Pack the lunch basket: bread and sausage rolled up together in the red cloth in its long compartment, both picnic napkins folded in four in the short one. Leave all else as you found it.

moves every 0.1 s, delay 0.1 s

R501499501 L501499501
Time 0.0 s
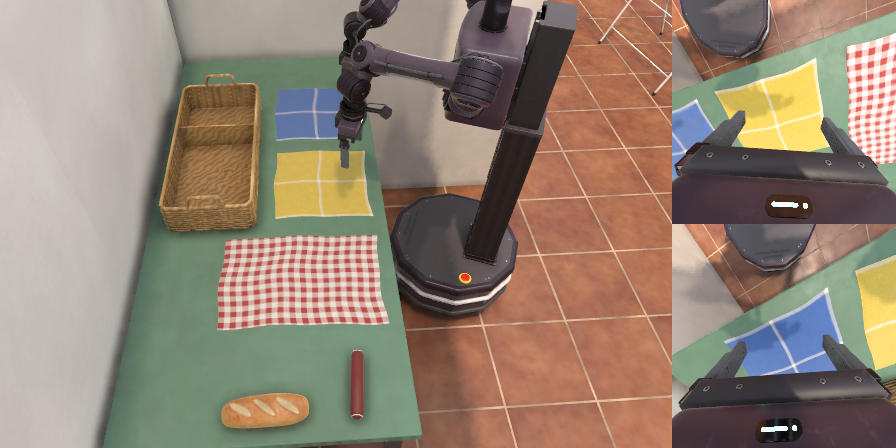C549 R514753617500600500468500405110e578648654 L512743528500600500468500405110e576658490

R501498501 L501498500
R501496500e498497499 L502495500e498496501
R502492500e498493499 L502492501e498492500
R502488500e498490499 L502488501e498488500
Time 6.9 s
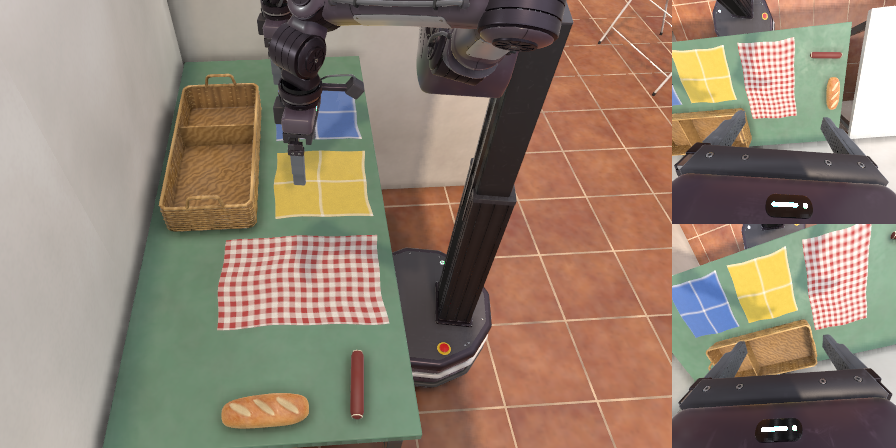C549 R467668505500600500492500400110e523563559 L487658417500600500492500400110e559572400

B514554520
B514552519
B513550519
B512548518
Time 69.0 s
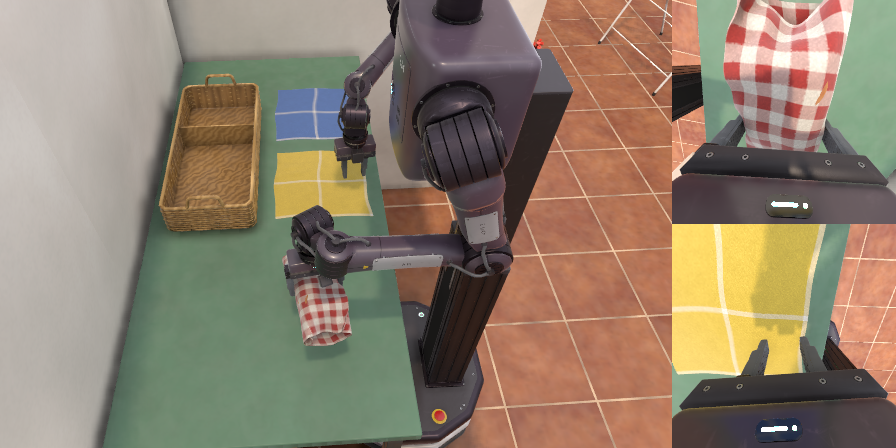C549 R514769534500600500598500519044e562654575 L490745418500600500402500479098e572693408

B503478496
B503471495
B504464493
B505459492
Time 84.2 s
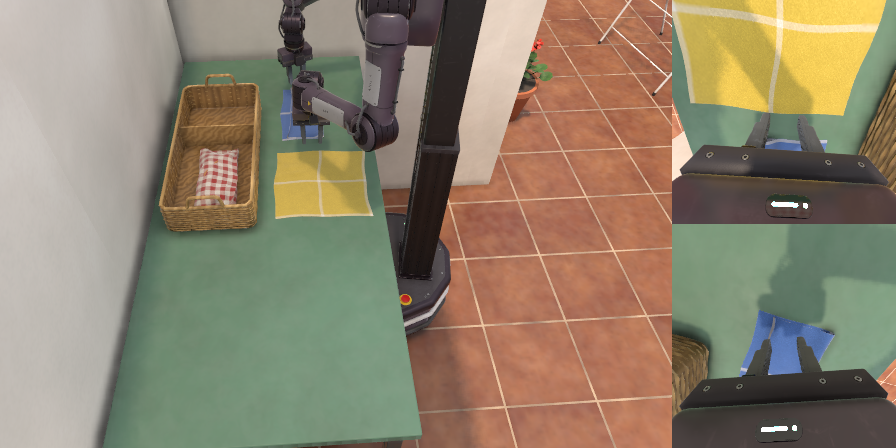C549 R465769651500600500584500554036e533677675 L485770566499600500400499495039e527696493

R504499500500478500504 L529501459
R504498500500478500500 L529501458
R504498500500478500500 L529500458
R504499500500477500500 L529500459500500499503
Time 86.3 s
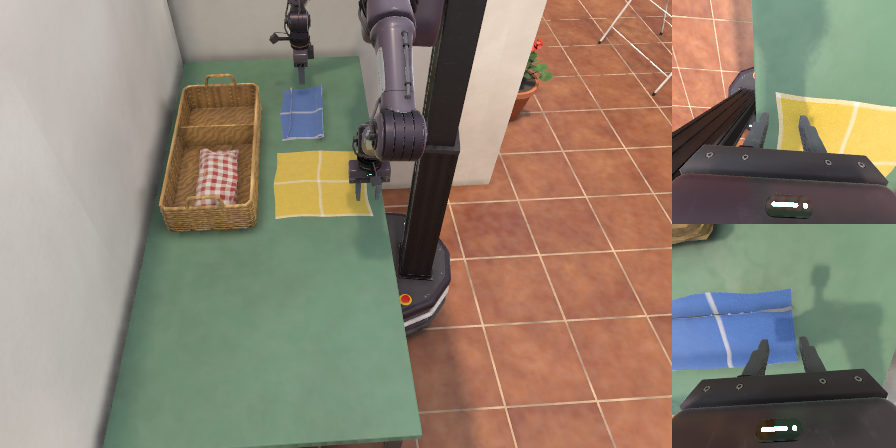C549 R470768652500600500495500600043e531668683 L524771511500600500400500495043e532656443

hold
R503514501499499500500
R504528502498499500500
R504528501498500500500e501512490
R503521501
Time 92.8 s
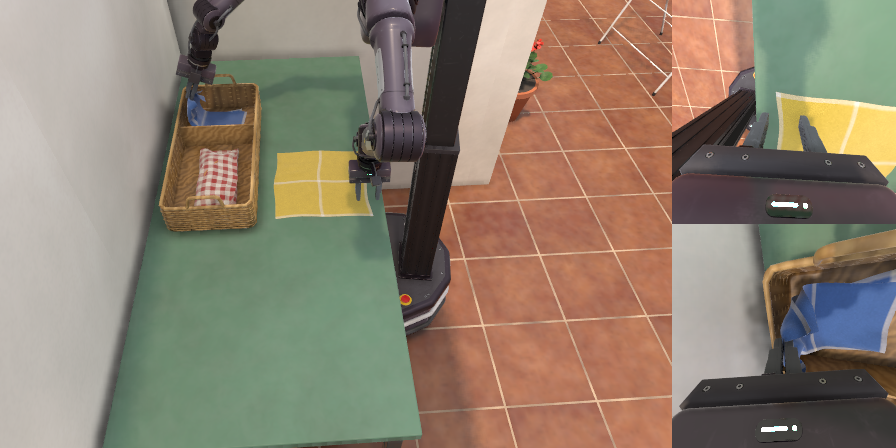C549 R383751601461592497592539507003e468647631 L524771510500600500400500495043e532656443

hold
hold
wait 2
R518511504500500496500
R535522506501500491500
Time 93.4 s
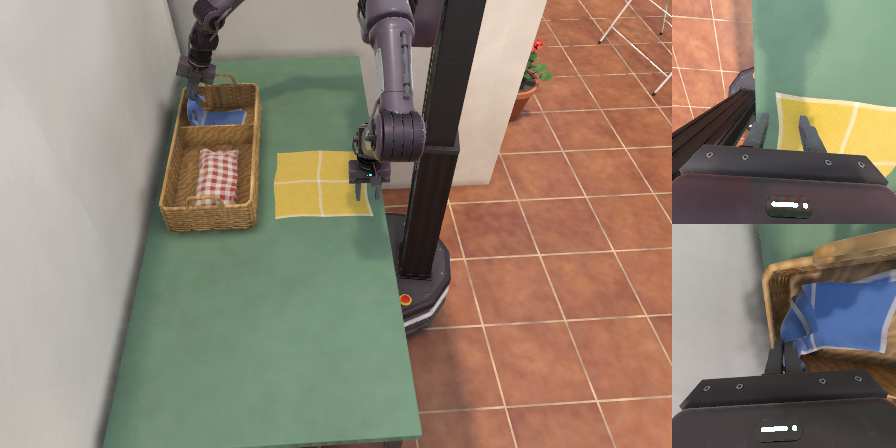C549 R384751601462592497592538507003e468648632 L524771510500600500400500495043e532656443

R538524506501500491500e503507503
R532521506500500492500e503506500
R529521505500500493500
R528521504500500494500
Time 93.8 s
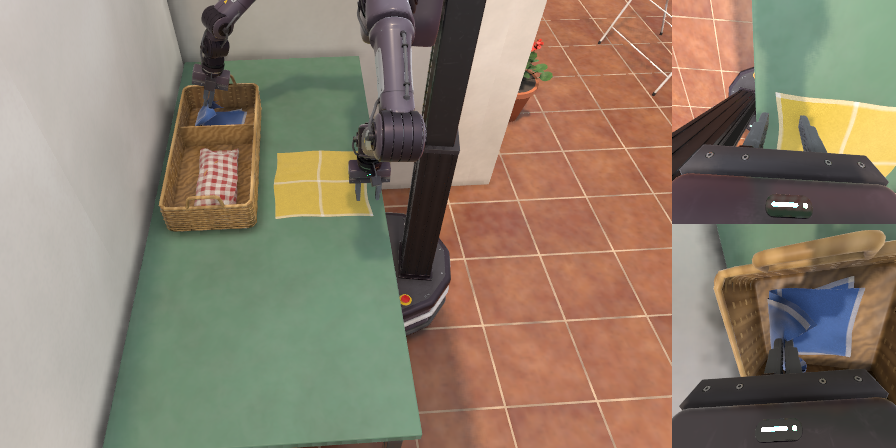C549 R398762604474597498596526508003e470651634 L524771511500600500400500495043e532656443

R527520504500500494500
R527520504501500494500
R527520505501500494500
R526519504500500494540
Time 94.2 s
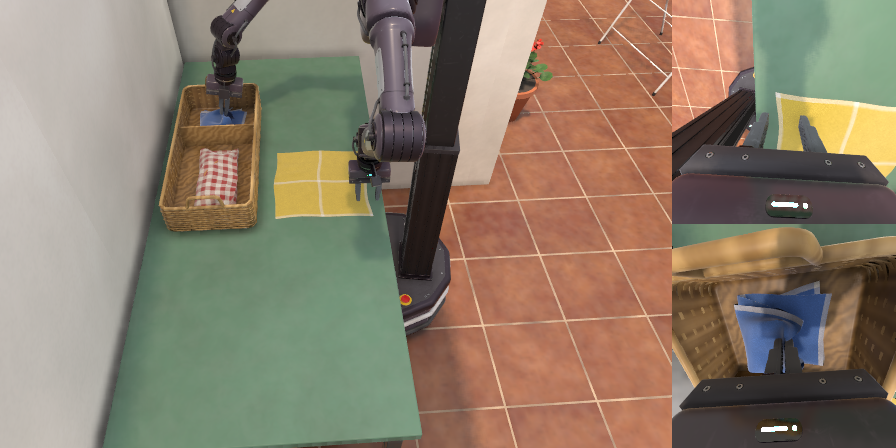C549 R411773605485599499598515508003e472655635 L524771510500600500400500495043e532656443

R516512503500500496540
R506504501500500499540
R501499501500500500540
R501499501500500500536
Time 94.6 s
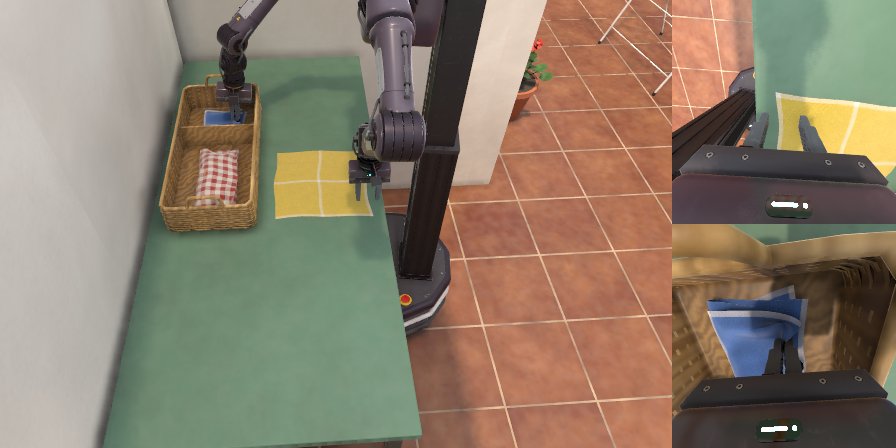C549 R415776606488599499599512508015e473657634 L524771510500600500400500495043e532656443

hold
hold
hold
hold
hold
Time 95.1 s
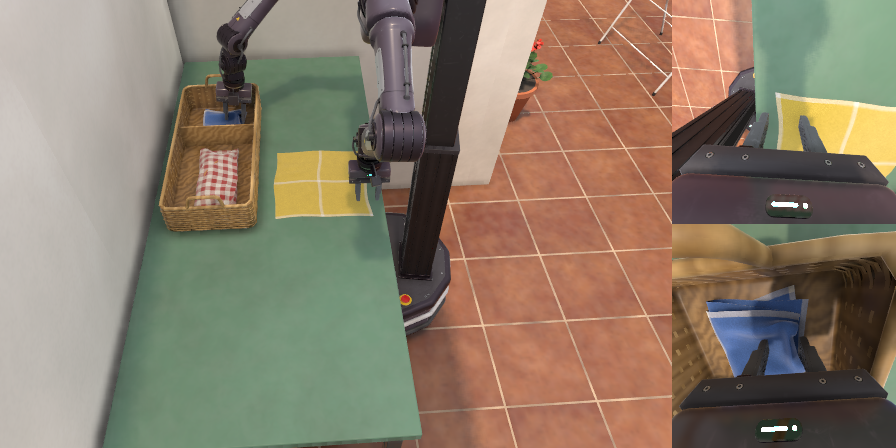C549 R415776606488599499599512508044e473657634 L524771510500600500400500495043e532656443

hold
hold
hold
R501499502
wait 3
R503478501
R504458501
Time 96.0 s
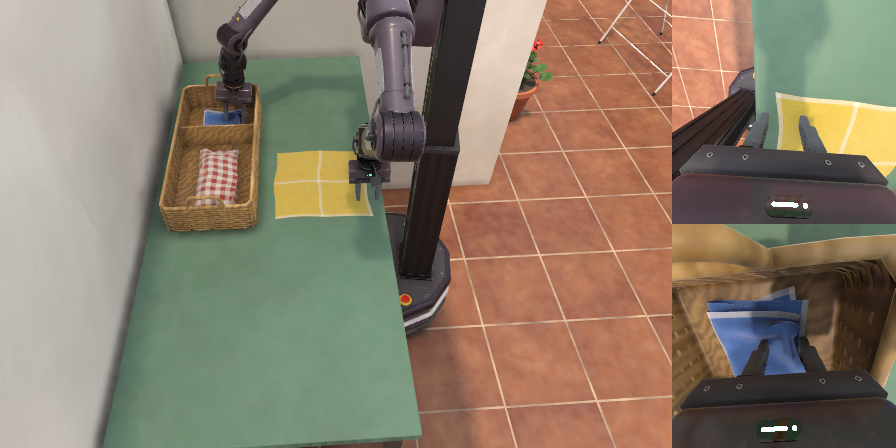C549 R415773606488599499599512508044e472655637 L523771510500600500400500495043e532656443

R504451502e494467529
R510455499e496470523
R522463494500501498500
R536474488500500496500
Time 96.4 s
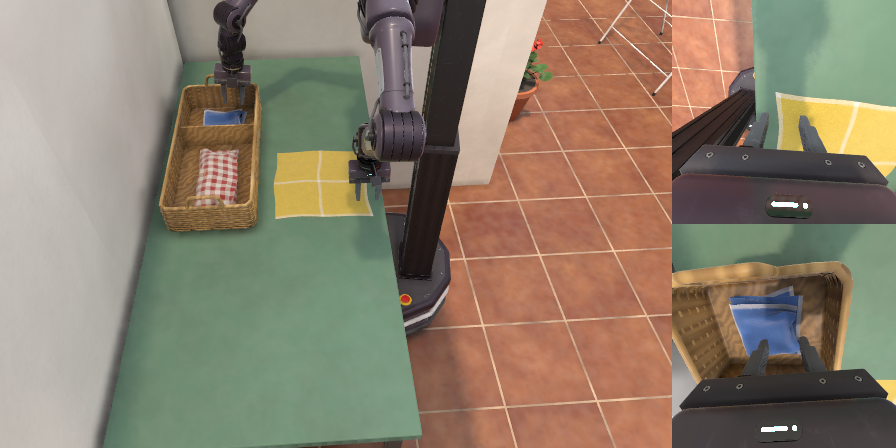C549 R420754605488599499599512507044e471642650 L524770511500600500400500495043e532656443

R546487484500500496500
R550495483500500496500
R551499483500500495500e502502503
R550500483501500495500
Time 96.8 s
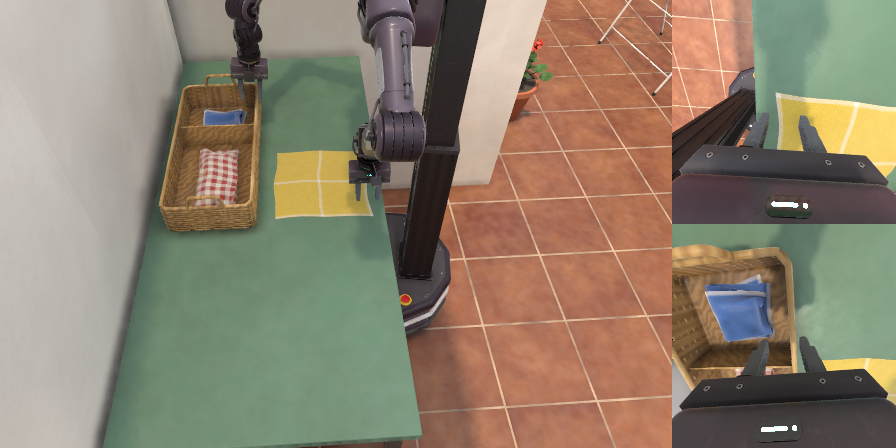C549 R441750598495600499600505507044e473642654 L524771510500600500400500495043e532656443

R550502482501500496500
R550505482500500496500
R550508483
R549510483e501514492
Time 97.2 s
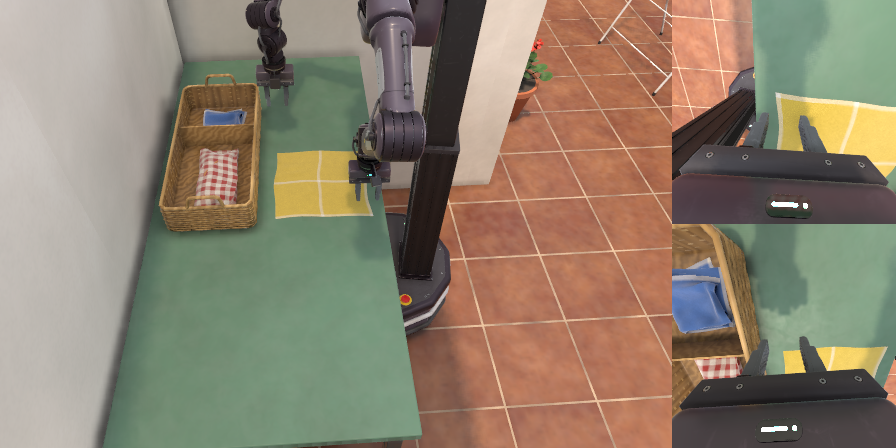C549 R459752591500600500600500507044e474646653 L524771510500600500400500495043e532656443

R548512483e501515489
R547513483500501500500e502518487
R547514483e503521485
R547515483e504522483
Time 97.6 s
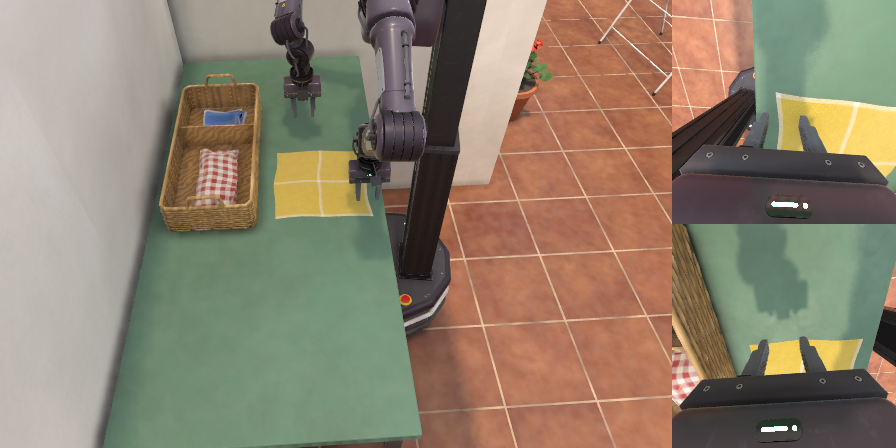C549 R483758582500600501600500507044e475654648 L524771510500600500400500495043e532656443

R547515483e506523481
R547515483e508524480
R548514483e509525478
R547514484500501500500e511525477
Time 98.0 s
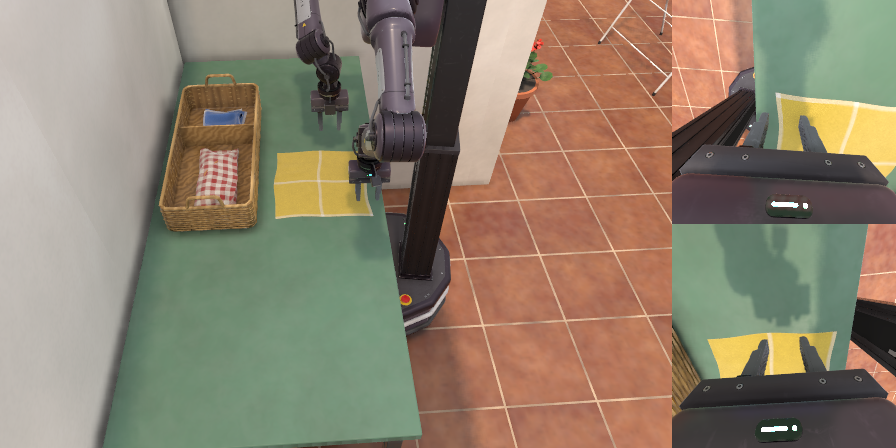C549 R501764575500600500600500507044e478665638 L524771510500600500400500495043e532656443

R547514484e514525476
R544513485e515522477
R528508491
hold
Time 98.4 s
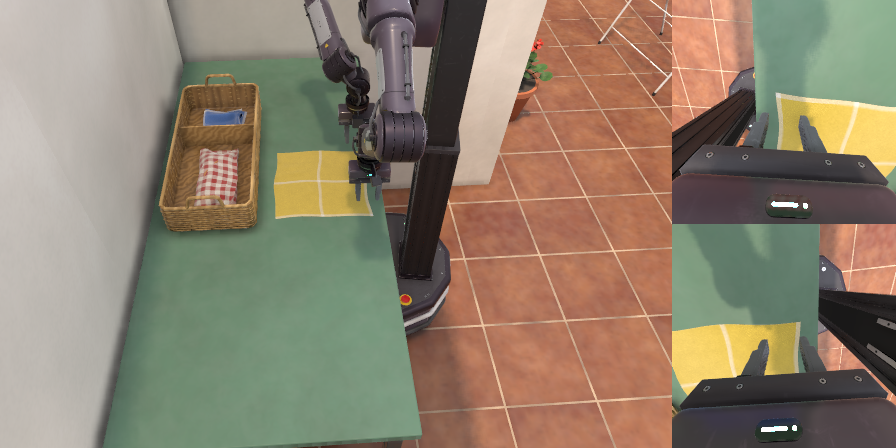C549 R520770568500600500600500506044e484674629 L524771510500600500400500495043e532656443

R500500501
R500500501
hold
hold
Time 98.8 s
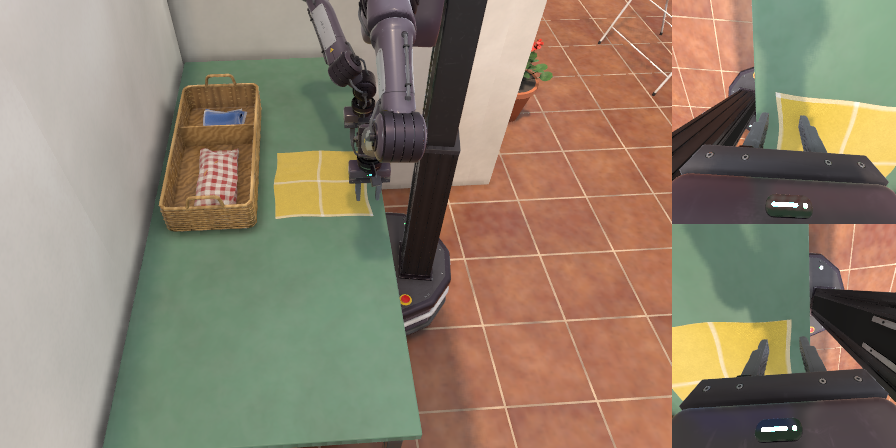C549 R520770568500600500600500506044e484674629 L523771511500600500400500495043e532656444

hold
R501501501 L502499501
hold
R501500501
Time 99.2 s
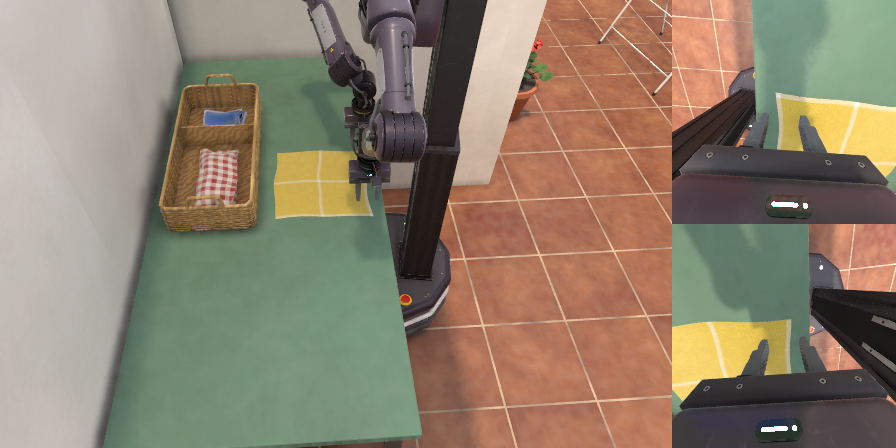C549 R520770568500600500600500506044e484674629 L524770511500600500400500495043e532656443

hold
hold
R501513500 L500513500
R501525499 L500526499
R500524500 L500525499
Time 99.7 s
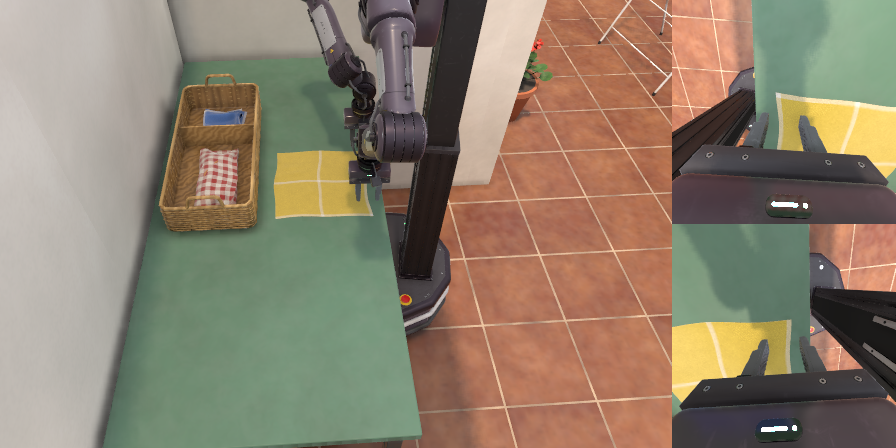C549 R520776568500600501600500506044e486676628 L523776510500600500400500495043e533659445

R500517500 L501517500
R501513500 L501512500
R501510500 L501509501
R501505501 L501505501
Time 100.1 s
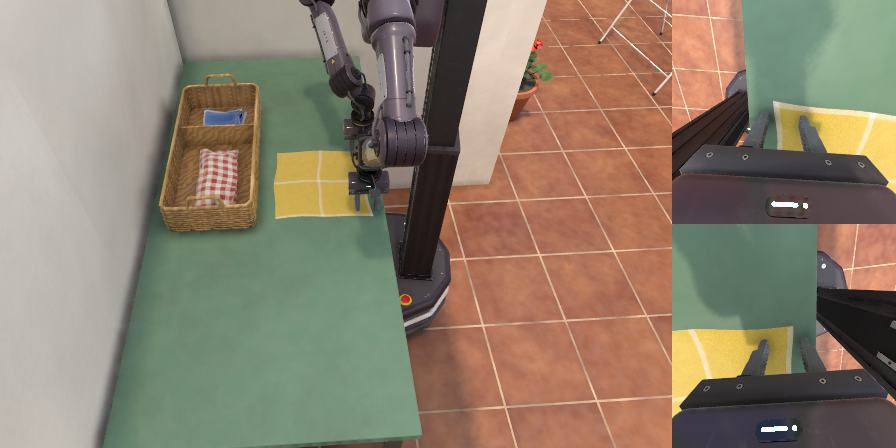C549 R520782567500600500600500506044e487677627 L523782510500600500400500495043e533663448

R501503502500500500460 L501503500500499500460
R501503501500500500460 L501503500500499500460
R501503501500500499460 L501503500500500499460
Re502502504
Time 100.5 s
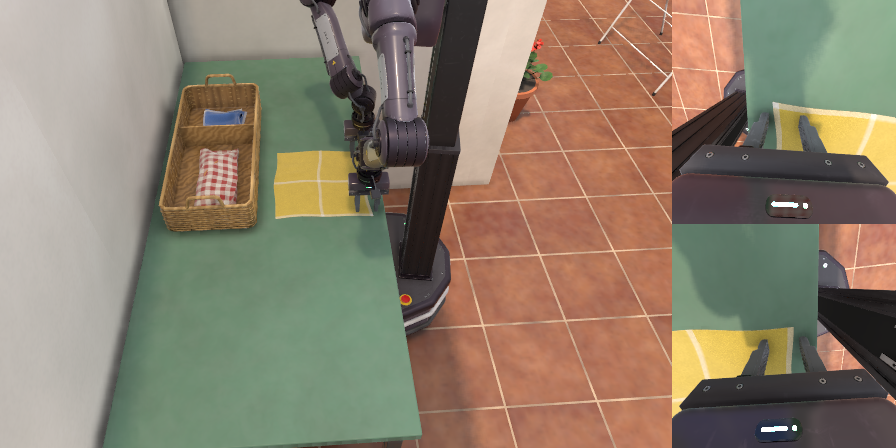C549 R520782567498600500600502506036e487677627 L523782510499600500400499494043e533663448

R502503502500500499490 L502503500500500499462
R504503503500500499493
R502503503500500499495
hold
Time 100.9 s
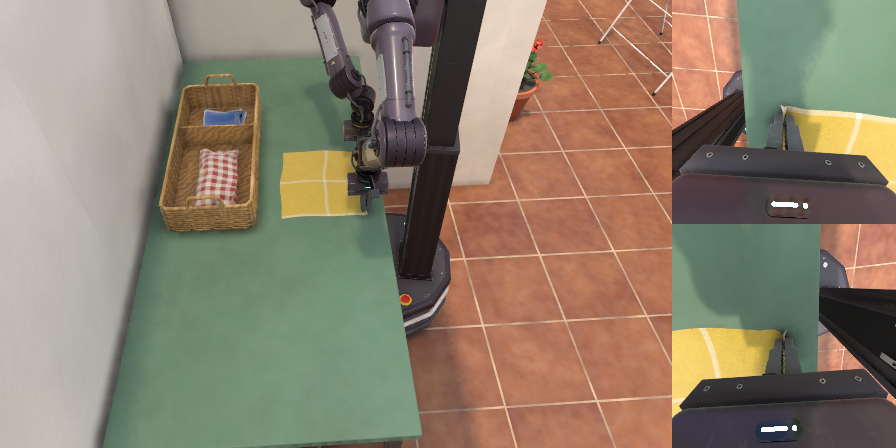C549 R520782567499600500600501506002e488678628 L523782510499600500400499494002e533663448

hold
hold
hold
L503504500
Re505504504
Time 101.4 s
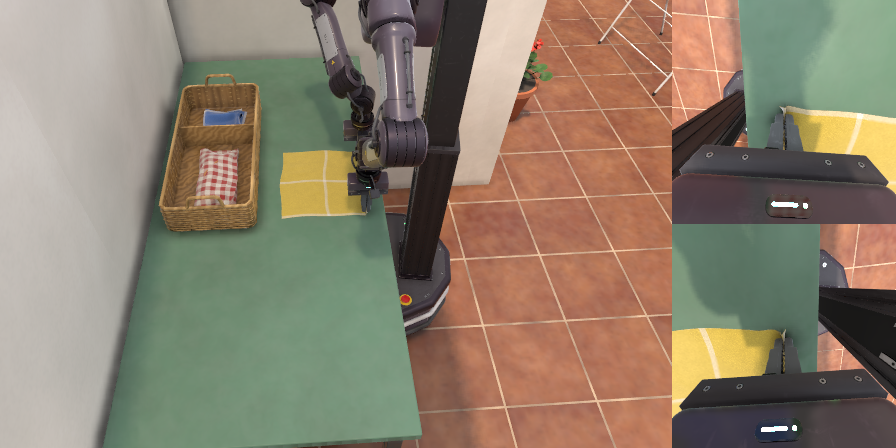C549 R520782567500600500600500506002e488678628 L523782510499600500400499494002e533663448

R502504502
hold
hold
R496488502 L498488500
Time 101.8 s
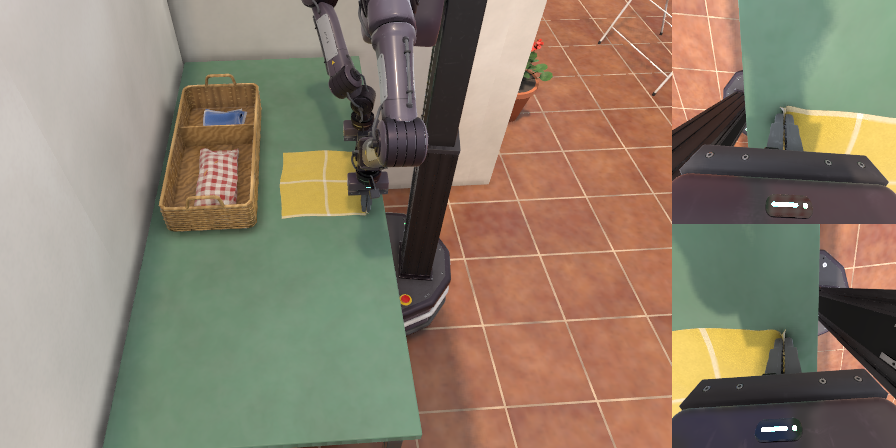C549 R520782567500600500600500506002e489679629 L523782510500600500400500494002e533663448

R489472502 L491472499
R478463501 L480463499
R471464501 L472464500
R463468500e483480504 L464468500
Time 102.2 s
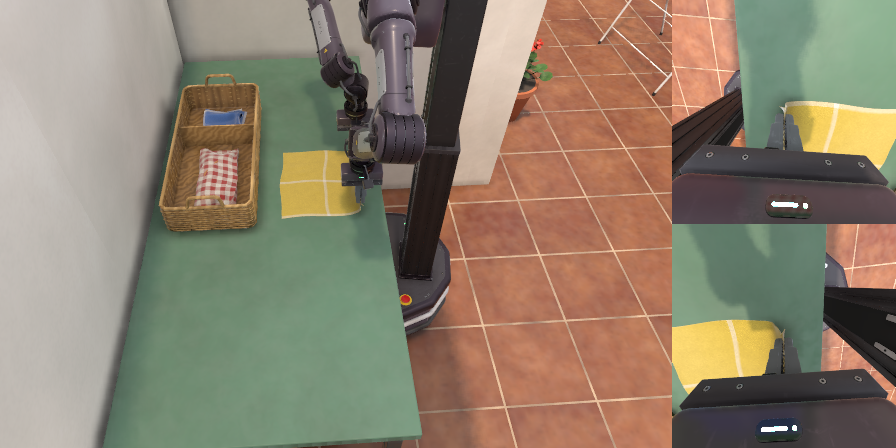C549 R509766567500600500600500506002e484674634 L513767510500600500400500494002e530656443

R458475499 L460475499
R455488499 L456488498
R453501499 L454501498
R453512499 L454512499
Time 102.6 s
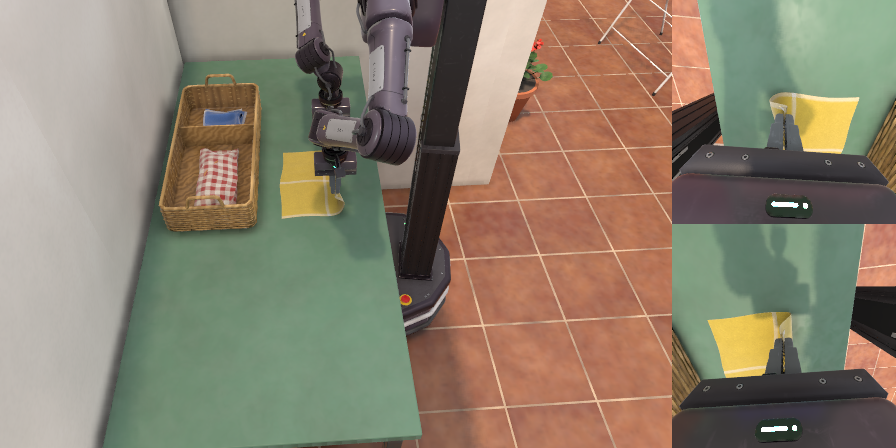C549 R492762566500600500600500506002e479666635 L495763509500600500400500494002e525659445

R456519499 L457519499
R465523499 L466523499
R474525499e499502487 L473525499
R480528500e501504485 L479527499
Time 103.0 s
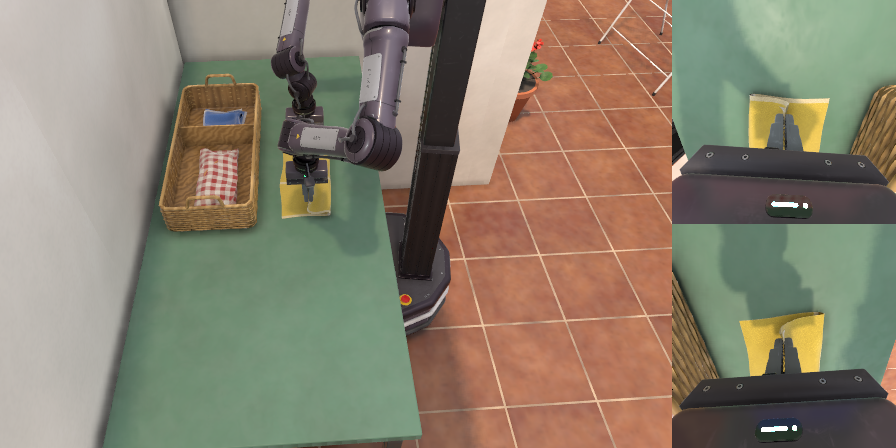C549 R475772565501600500600499506002e478666631 L479773508501600500400501494002e520669452

R482527500500500501534 L483526499500501501534
R490517500 L491516500
L497504501
L501499501
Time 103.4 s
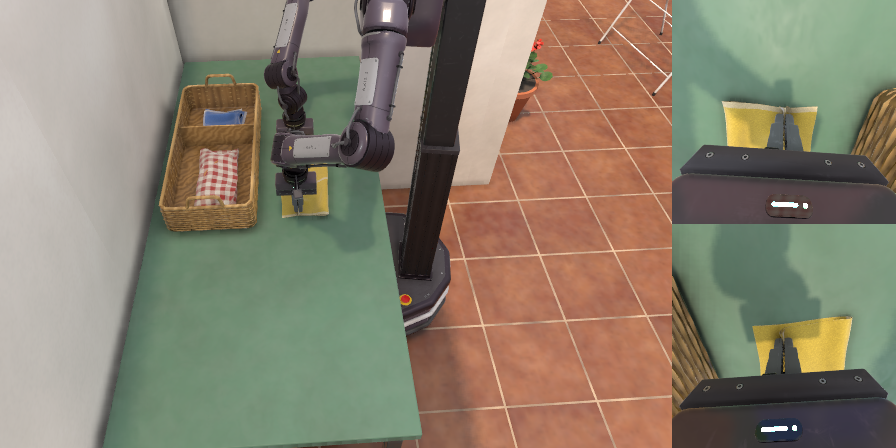C549 R470780565500600501600500506012e479668626 L474780508500600500400500495003e518673456

R502499501
hold
hold
hold
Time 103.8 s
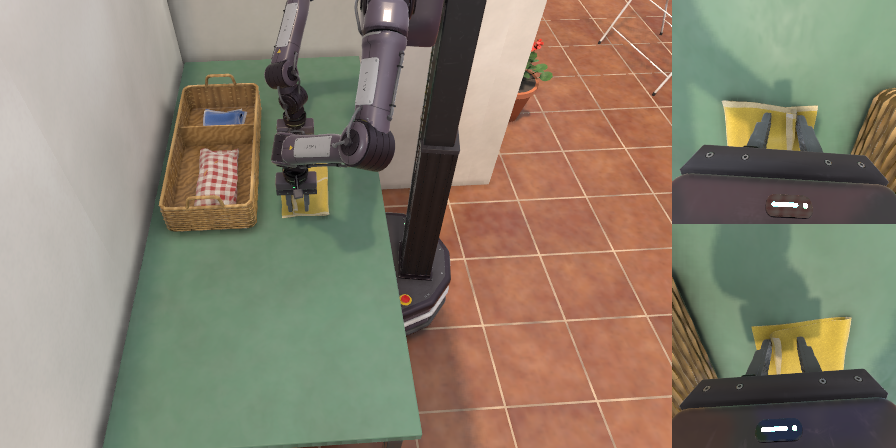C549 R470779565500600501600500506036e479668626 L474780508500600500400500495036e518673456

hold
hold
R501483501 L500482499
R501469502500498500500 L500467496500500500503
R501475502499488500500 L501472494
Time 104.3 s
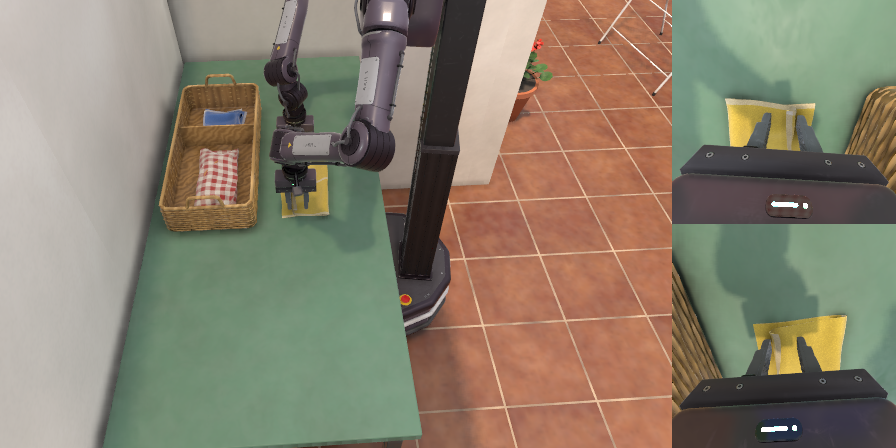C549 R470773565500600500600500507036e477665629 L473773507500600500400500495036e518670453

R503489502500477500503 L503485494500500500507
R503496502500472500500 L504492494
R504497501500471500500e492487494 L504493493500500500506
R505498502500470500500e492487493 L505493492
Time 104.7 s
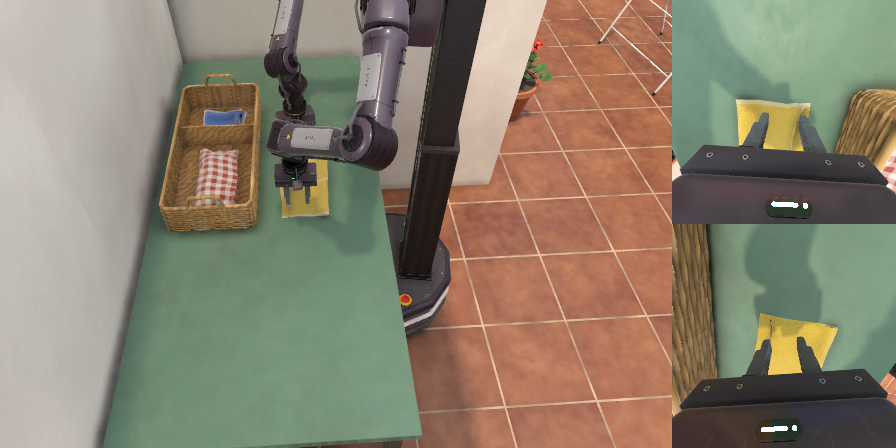C549 R471770566500600500590500544039e474660629 L474768504500600501400500495046e519666450

R504498502500470500500e493488494 L505493492500500500504
R505498503500471500500e493489494 L506494492
R506498502500471500503 L505494491499500500503
R505499502500471500500 L505494491
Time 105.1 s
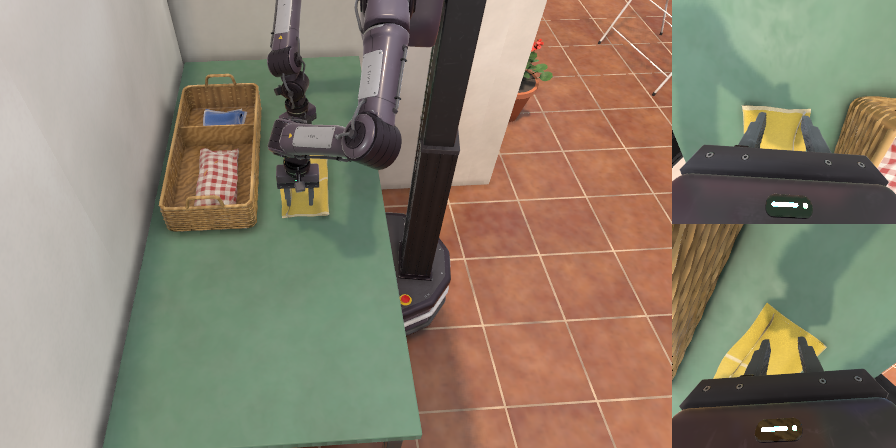C549 R473769566500600500561500579042e471655626 L476765500500600500400500495053e520661447

R505499502500471500500 L506494491500500500504
R505498502500471500500 L506493491
R505498502500470500500 L505493491500500500503
R506499503499470500500e499498500 L505494492
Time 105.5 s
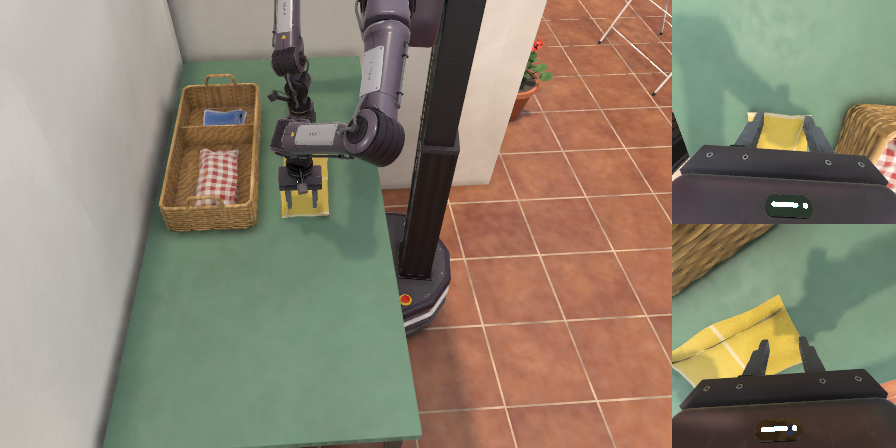C549 R475769567500600500515500599042e469651623 L479762495500600500400500495060e521656444

R505499503500473500503e501502504 L505495492
R504499502500484500500 L504496496
R502499501500494500500
hold
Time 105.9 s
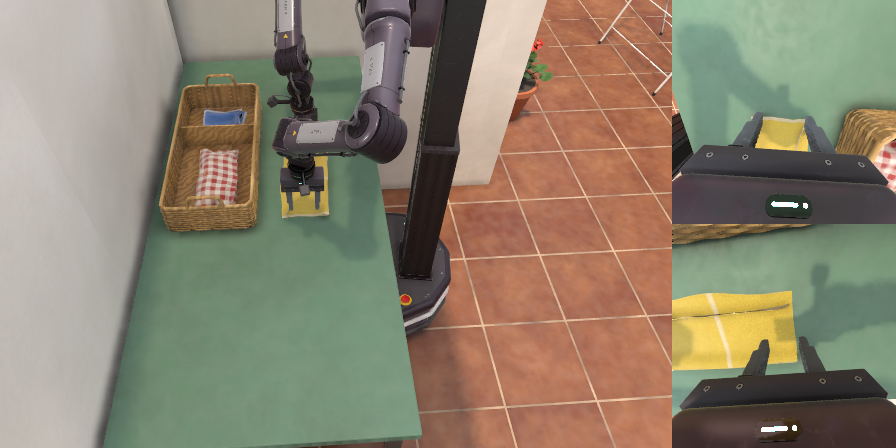C549 R476768567500600500494500600044e469651624 L480761493500600500400500495060e521653442

R500500501500500500503
hold
hold
hold
R504514502498500500500e507516506
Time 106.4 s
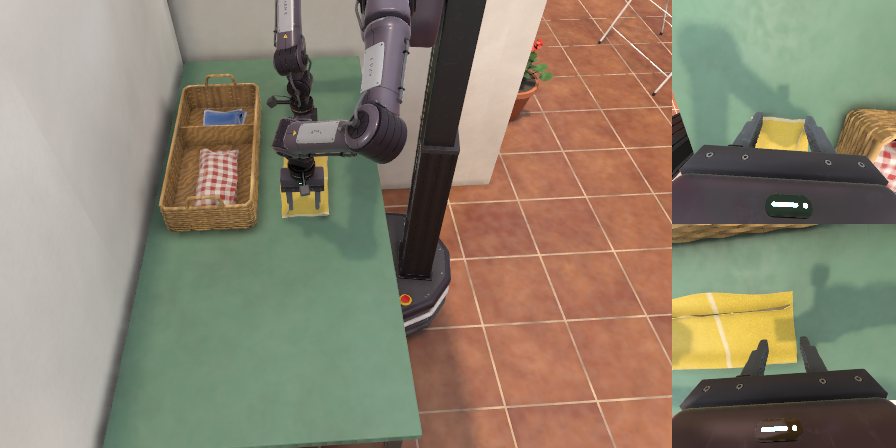C549 R475769567500600500494500600045e469651624 L480761493500600500400500495060e521653442

R505528504497500500500e513526509
R505528504e514525506
R503521503e512520504
R503516501499500500500
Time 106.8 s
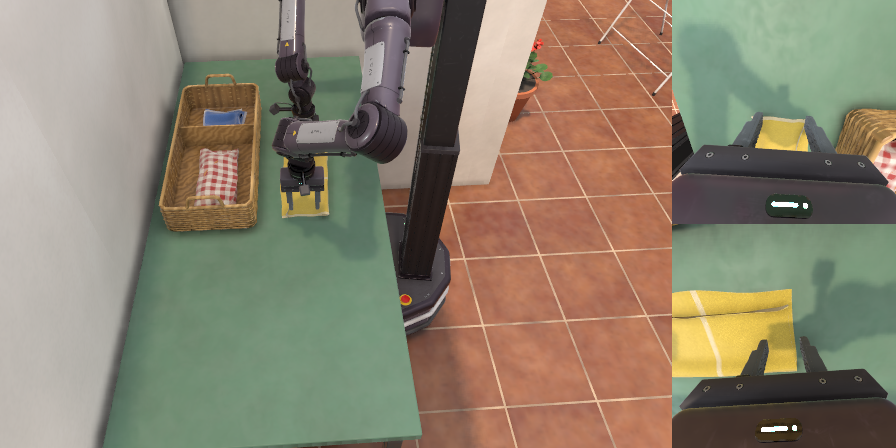C549 R477779568500600498494502600045e475662627 L480761493500600500400500495060e521653442

R501512500499500500484
R501506497 L501499500
R501503494500500501469
R501503491
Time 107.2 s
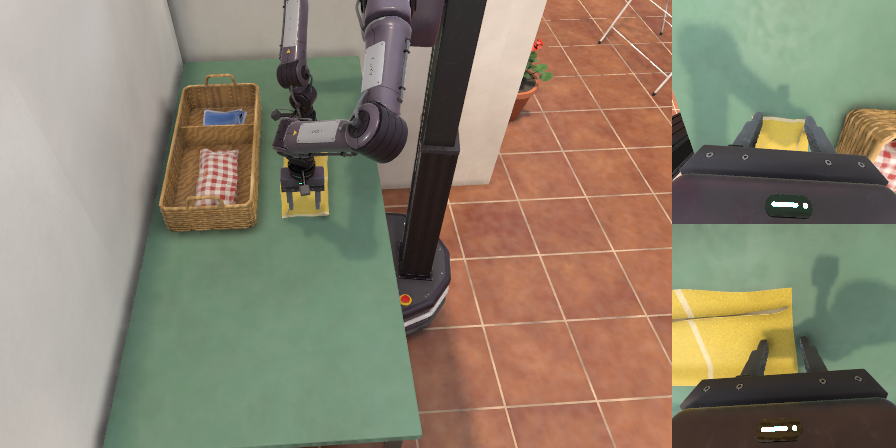C549 R477782567500600498494502600045e476664626 L480761493500600500400500495060e521653442

R502503491499500500460
R502503494500500500490
R501503497501500500492
R501504499501500500495
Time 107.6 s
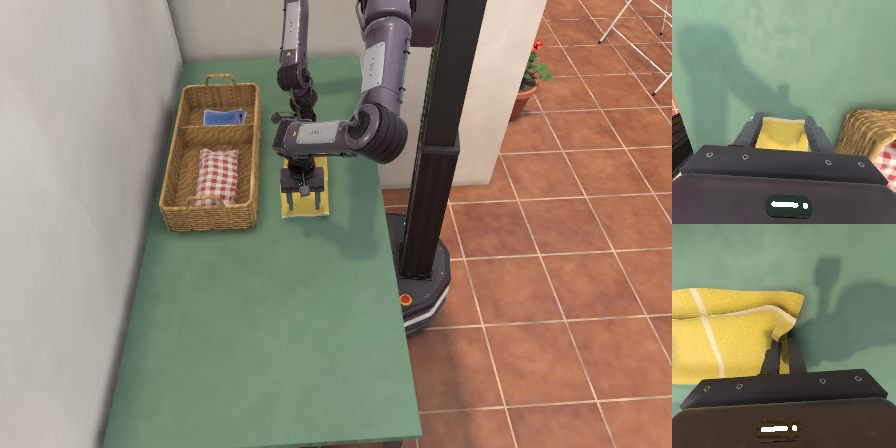C549 R477782563500600497494503600009e476664624 L480761493500600500400500495060e521653442

R501504500500500500495
R501504500500500500494
R502503500500500500490
R502503500500500500490
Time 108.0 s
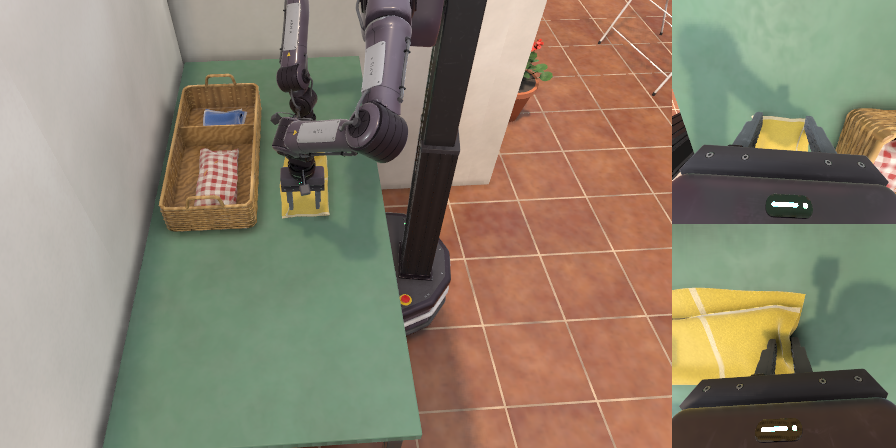C549 R477782563500600497493503600021e476664623 L480761493500600500400500495060e521653442

R502503500500500500490
hold
R502504502501500500492
R501504504501500500494
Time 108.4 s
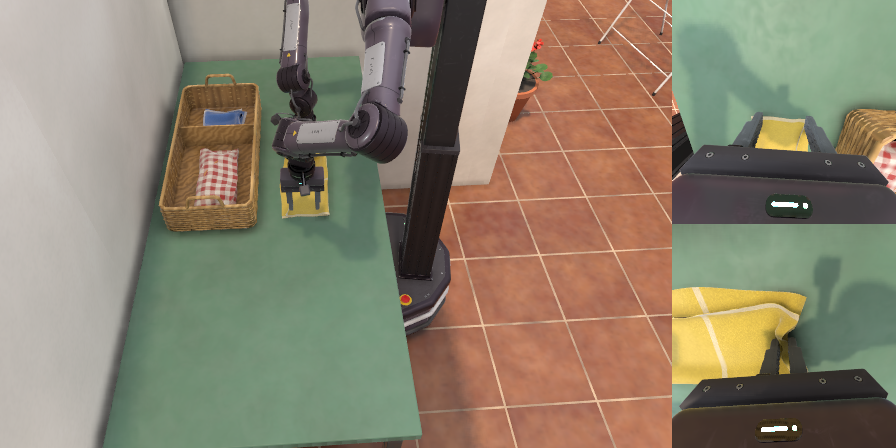C549 R477782562500600497493503600012e476664623 L480761493500600500400500495060e521653442

R501504504500500500494
R501504503500500500494
hold
R501504504501501500495
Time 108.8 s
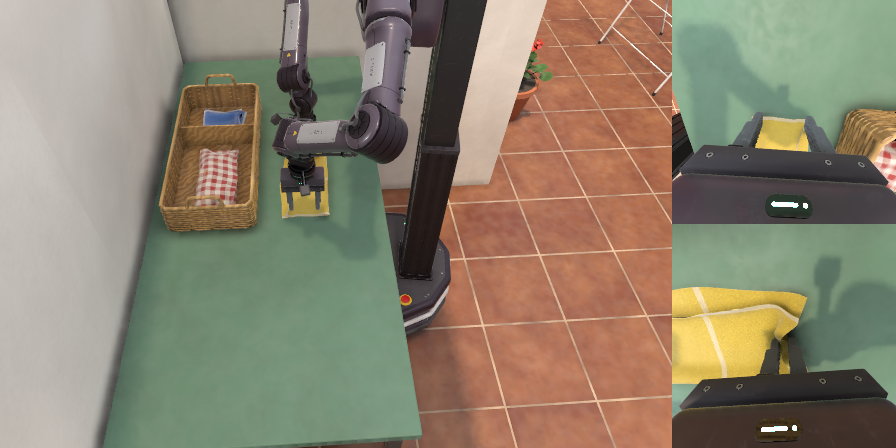C549 R477782562500600496493504600010e476664623 L480761493500600500400500495060e521653442

R501504504501501500495
R501504504501500500495
hold
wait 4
R501501503
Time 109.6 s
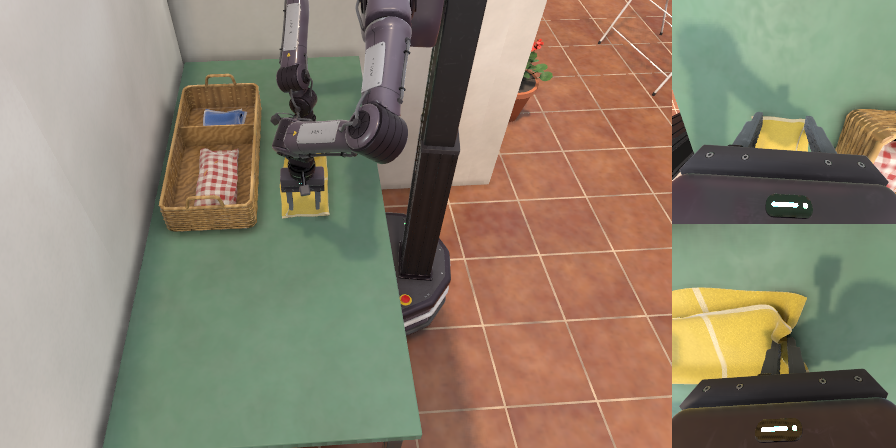C549 R477782562500600496494504600010e476664623 L480761493500600500400500495060e521653442

R501485499503500500500
R501466493504502501500
R499452491502510501500
R497448493501519501500
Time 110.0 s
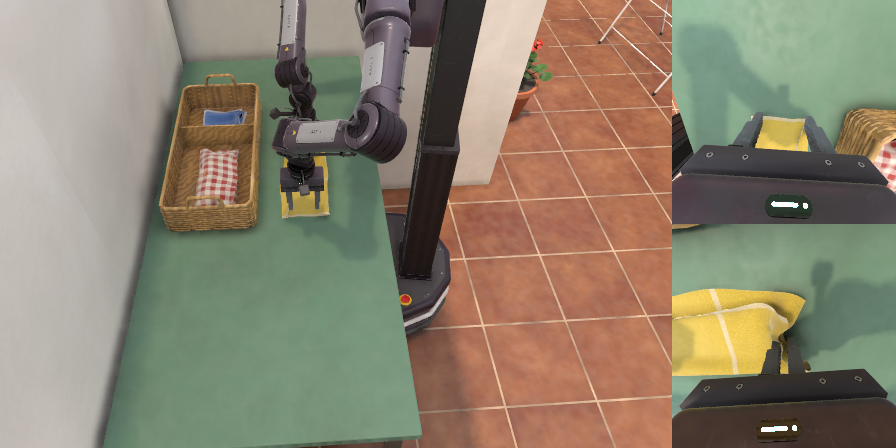C549 R477770560499600499500501600009e473660624 L479761493500600500400500495060e521653442

R494446495500524501500
R492446496500527502500e492483507
R489446501500528502500e488473506
R486447506499528502500e485461506
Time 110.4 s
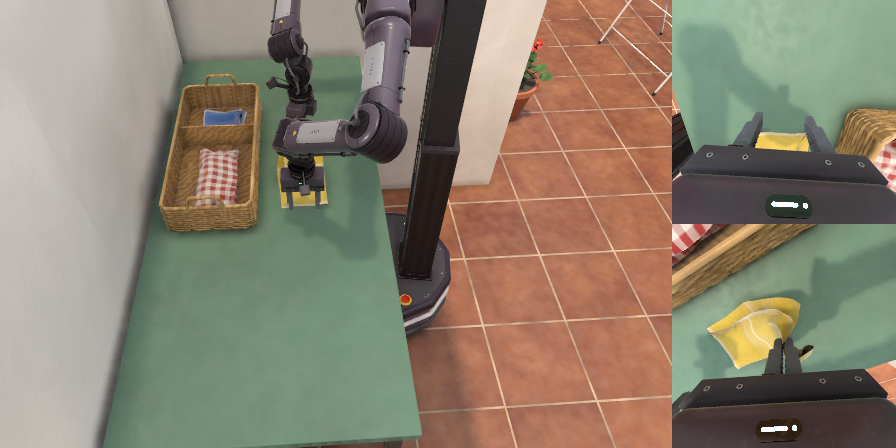C549 R473746558497600499538502592003e469652628 L480761493500600500400500495060e521653442

R484450513499528501500e486454511
R482453519499528501500e489449515
R480455524498528501500e494447519
R479457528498528501500e499451525
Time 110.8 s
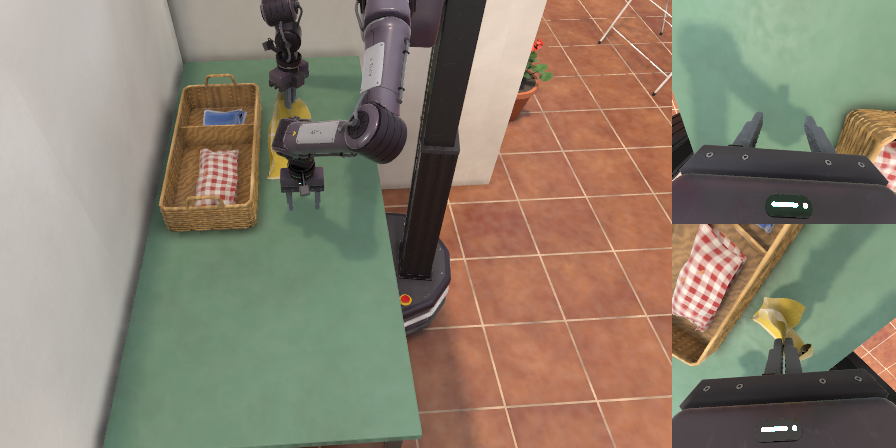C549 R465725566494600499573505568003e465630635 L480761493500600500400500495060e521653442

R479459529498527501500e505457527
R478459529498526501500e508464525
R477460530498527501500e512461525
R476463531498527501500e515458522
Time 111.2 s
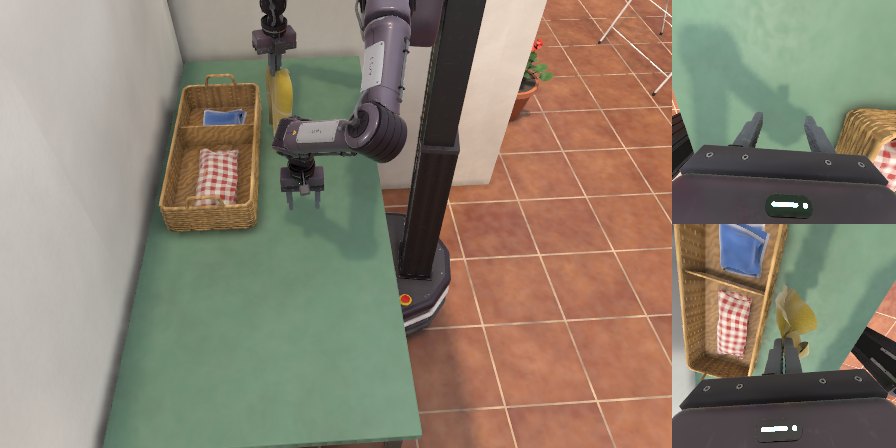C549 R453706580491600499596509528003e468611647 L480761493500600500400500495060e521652442

R473469532499523501500e515470520
R467475532499517501500e513483520
R463488534500509501500
R461500533
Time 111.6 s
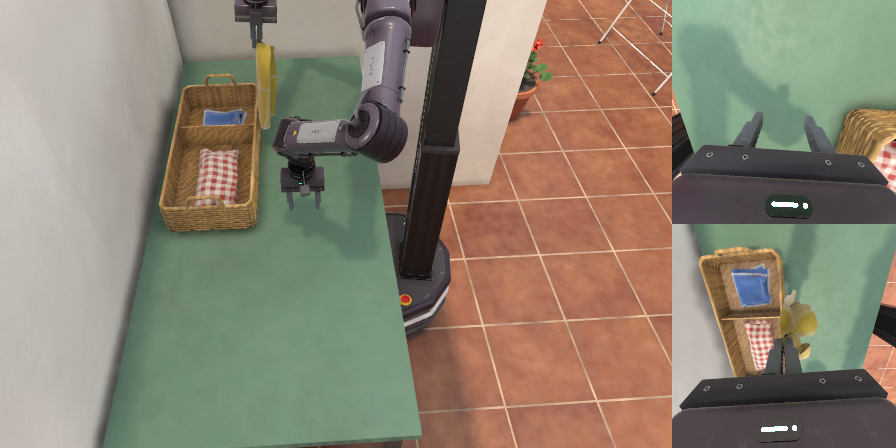C549 R438697594490599499599510507003e474602656 L480761493500600500400500495060e521653442

R468520526500500503500
R476536517499500506500
R480544508499500508500
R478543502500500509500
